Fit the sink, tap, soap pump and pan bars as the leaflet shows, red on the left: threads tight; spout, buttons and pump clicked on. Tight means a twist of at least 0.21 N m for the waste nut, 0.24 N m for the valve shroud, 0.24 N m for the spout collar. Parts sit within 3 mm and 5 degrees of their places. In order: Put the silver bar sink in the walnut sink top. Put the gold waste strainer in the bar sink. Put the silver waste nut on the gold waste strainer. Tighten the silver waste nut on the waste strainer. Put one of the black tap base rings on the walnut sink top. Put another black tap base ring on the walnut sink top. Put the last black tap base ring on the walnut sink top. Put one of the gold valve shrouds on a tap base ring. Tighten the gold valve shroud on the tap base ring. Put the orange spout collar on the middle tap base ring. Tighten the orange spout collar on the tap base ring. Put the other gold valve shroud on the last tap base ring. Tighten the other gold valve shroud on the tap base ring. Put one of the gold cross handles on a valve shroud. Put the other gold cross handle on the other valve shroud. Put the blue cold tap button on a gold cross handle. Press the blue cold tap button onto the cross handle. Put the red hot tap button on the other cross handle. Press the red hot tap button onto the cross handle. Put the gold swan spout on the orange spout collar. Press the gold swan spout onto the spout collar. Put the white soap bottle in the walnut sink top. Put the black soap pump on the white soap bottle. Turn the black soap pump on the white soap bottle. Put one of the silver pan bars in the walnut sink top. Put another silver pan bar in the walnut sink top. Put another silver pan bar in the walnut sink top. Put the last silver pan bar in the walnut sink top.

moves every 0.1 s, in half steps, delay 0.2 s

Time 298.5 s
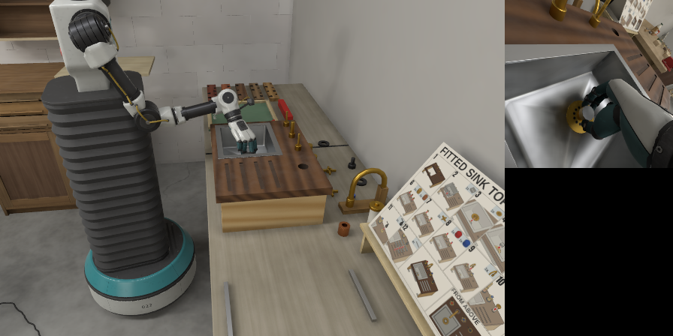C533 R496679550500600500558500419020t509529623i524563625m505564625r490540562l479540556e402642557

R496494501500558500500t515533487m499482492l500500498
R497494500498544501500r500501497l500501498
R498494501500530500500
R502494503500522500500t515533486i496483494m499487494l500501499
R502494503502520499500t516533486r499501499l500501499
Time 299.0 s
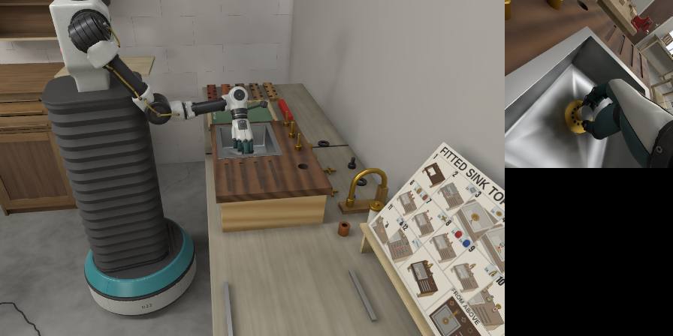C533 R496679549499600499519499402018t508529623i525563625m507561624r491540558l479540552e411637561

R505494504502520499500
R505494504502520499500t517533486i497481493r499501499l500501499
R508494504500520497500m499491496r500502499
R510494503500518497500t516531486i497479492
R511494502500518497500
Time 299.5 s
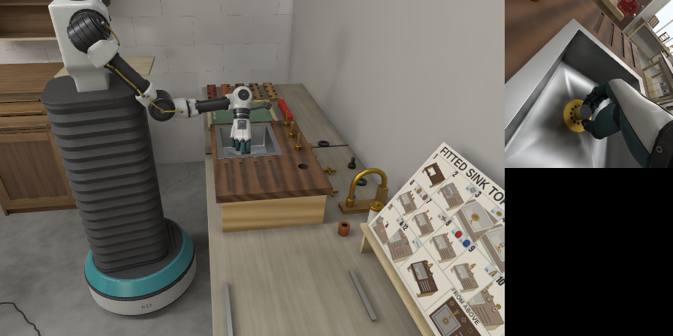C533 R495679549499600500503500400015t510531623i523565626m506558623r490542556l478541551e415634563

R511494502502518499500t517530486m500494497
R511494502502520499500
R511494502502522499500t518529487m500495498
R513492500500534497500
R513492500500544497500t519527488m500498499
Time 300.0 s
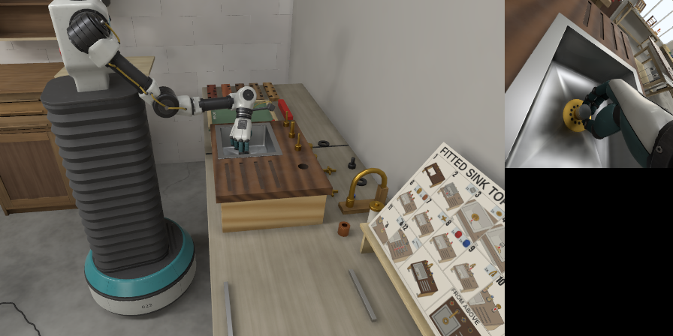C533 R494679550498600499485499401013t509533622i524565626m505556622r490543556l478542551e419631563

R516492498500534497500t508523491i498484495m500497498
R518492497500516497500t508521492i499485495
Rt509518493i499486495m500499499
Rt510515495i499487496m501500500
Rt510513496i498488496m501501500
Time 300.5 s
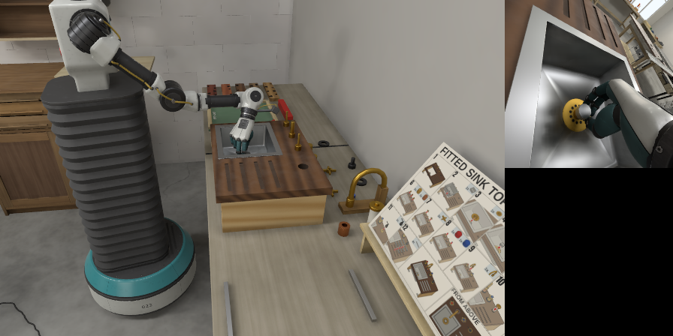C533 R494679550498600499462498408007t507536621i524565626m505553621r490543556l478542551e426625564

R501498502500500500500t510517495i498484496m500497500
hold
hold
Rt509517494i497483495m500497499
R498496501500500500500
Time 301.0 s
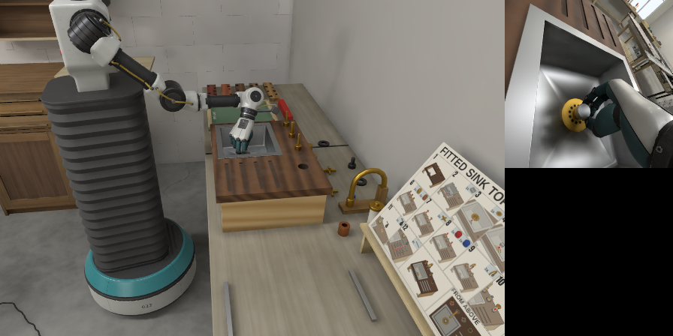C533 R494679550497600499461498408006t507537622i525564626m505552622r490543556l478542551e426625564

hold
hold
hold
hold
R513494500502494496500t509513496i497487496m500499500r500500501l500500501
R522492499504490495500t508501500i498495498m501506502r500499502
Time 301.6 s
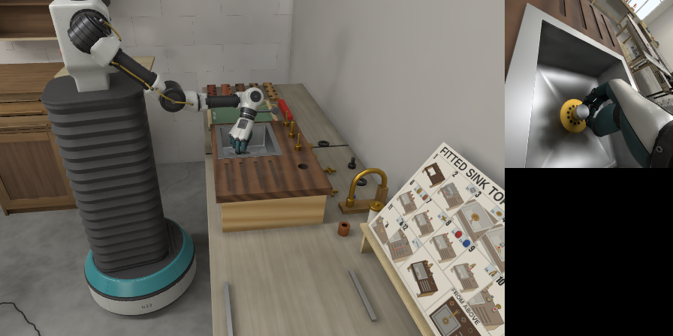C533 R493679550496600498460497408002t508540621i525562626m505551622r490543556l478542551e426625564

R522492499504476495500t508488503i499505499m501515503r500499505l501498504
R519494498504458495500t509484504i500507499m501517503r500498505l501497507
R514496499503432498500t512485503i500507499r500499504
R503500500502412499500t509492501
R497498502502400499500t504497500i500501500r500500502l500500502
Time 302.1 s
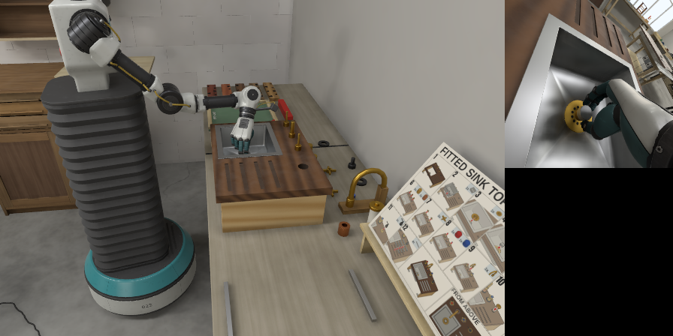C533 R496679550499600499479499402027t512526624i523568625m507567625r490541561l479539556e423628564

R494494502502396499500t499501500r500500502
R496494501500396500500r500500502
R497496502500396500500t498502500r500500502
R498498501500398500500
R498498501500404497500r500499501
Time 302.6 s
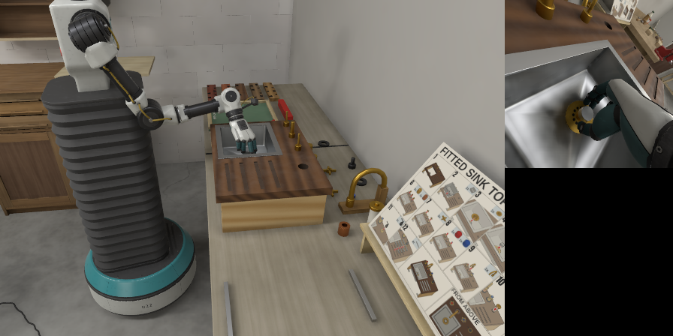C533 R496679549499600500552501415033t516522625i523570625m507570625r490541564l478539559e405641558

R498498501500436497500r500499501
hold
R500496503500494500500
hold
hold
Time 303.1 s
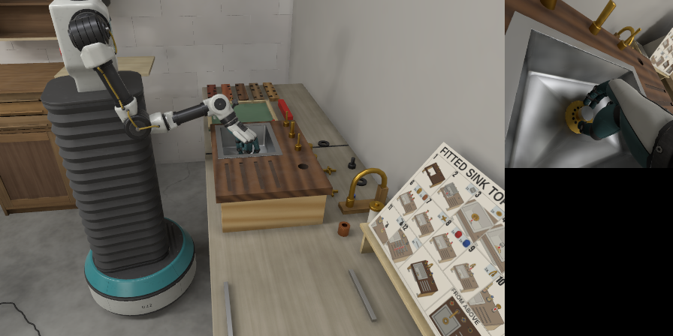C533 R496679549500600500593500463032t515523625i523570625m507570625r490540566l478539559e395645547

hold
R497498500500504500500t500506500i500496500m500495500
R497498500500508500500
R498496501500520500500t500505500i500496500m500494500
R498496501500536500500t500500499i500495500m500494500
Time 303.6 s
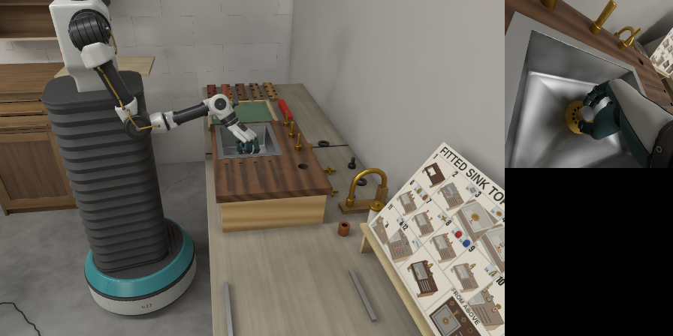C533 R496679549500600500593500462030t515524625i523569625m507569625r490540566l478539559e396645547

R500496503500550500500t500508498i500497499m499497498
R498498501498556501500t502522493i499492497m499491495r500500498l501501498
R498496504498558501500t504534487i498487495m499486493r500500497
R498496501500558500500t506536485i498485495m499484493r500500497l501500497
R498496501499558498500t506531488i498486496m499485494r500500497l500500498
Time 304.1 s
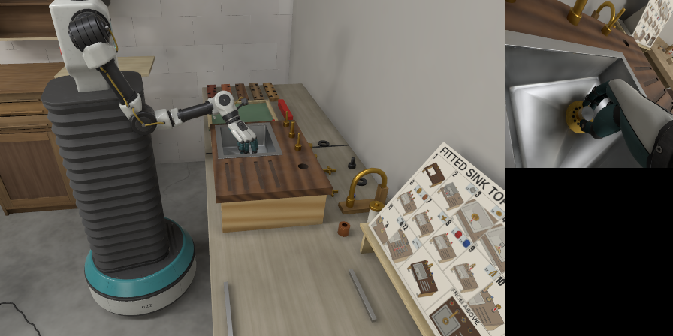C533 R496679549499600500573501432022t513528624i524565625m506565625r490540565l479540558e399644553

R500496500499558498500t507534486i497485495m499484493r500500497l500500498
R500494500500560500500t508534486r500500497l500500498
R501494502500560500500i497484494r500500497l500501498
R501496502498560501500r500500497l500501498
R500496500498558501500
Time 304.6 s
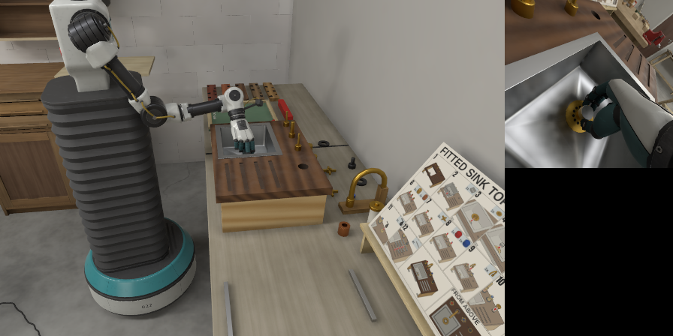C533 R496679550500600500531500405020t513529624i524565625m505563625r490540560l479540555e408639560

R500494500500558500500r500501498l500501498
R502494499500560500500
R502494499500560500500t512533486l500501498
R500494500500556500500t515533486r499501499
R500494500500538500500
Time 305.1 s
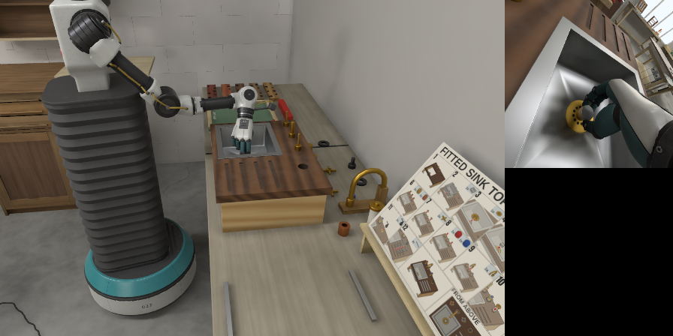C533 R496679550499600499482499402019t507530623i524564625m505563625r491541557l478541552e420630563

Rt518532486i497482494m501489495r499501499
R505494496
hold
R508494497500500497500t518531486i496481493r500502500
R500498500500500500500
Rt519531486i496480493
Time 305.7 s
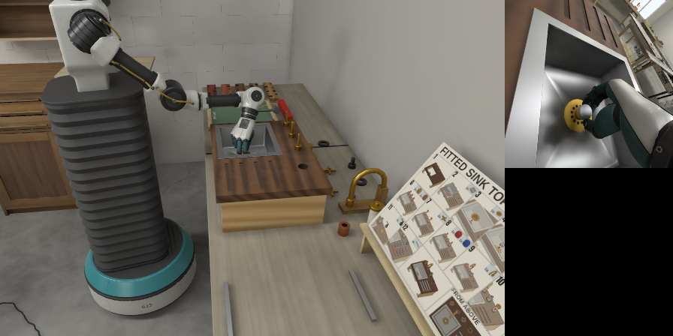C533 R495679550498600499462499408015t508532623i525565625m506560624r490542556l478542551e427625564

hold
Rt518531486i496479492m499493497
Ri497478491m500499500
Rm500501501
hold
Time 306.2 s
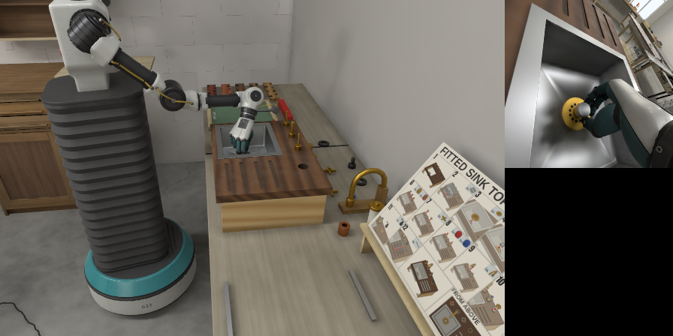C533 R494679551497600499462498408010t513535623i522567625m506553620r490543556l478542551e426625565

Rt514526489i498479493m500501501
R512494493500498497500t507512496i499491497
R516492491501496494500t500499500i500501500m500500499
R517492490502484496500t500498500i500502500m500502499
R514492489500468497500t502496500i500504500m500504500
R514492492500438497500t503493500i501506500m501511502r500499502l500499501
R514494495502408496500t505492501m501514503r500498506l501498505
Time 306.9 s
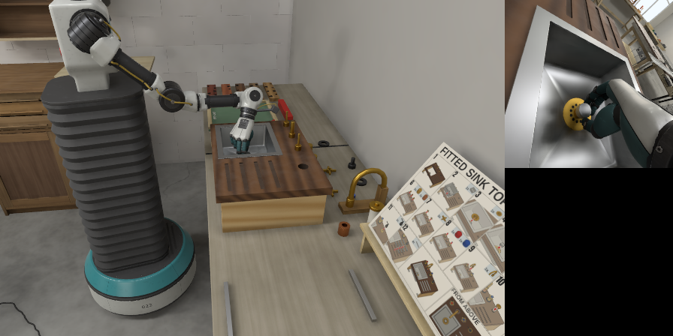C533 R494679550498600500467499405016t511531623i522569625m505555621r490543556l478542551e425626564

R512494496502388496500t504494501i501499500m502516504r500499503l500499504
R500498500500382500500i501496500m501511502r500497504l501498504
R494496502499412498500t500500501m500502501r500498504l501498503
R494494502499456498500t499501500m500497500r500499505l501499503
hold
